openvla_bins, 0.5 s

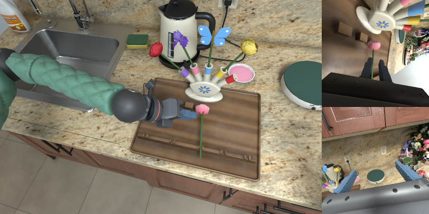R 437 53 261, 35 -77 54, 93 22 -29, 110. L 89 28 633, 82 15 55, 57 -22 -79, 20. Camera 631, -7 -53 -84

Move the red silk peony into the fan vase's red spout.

128 128 128 128 128 128 255 105 96 123 174 123 75 46
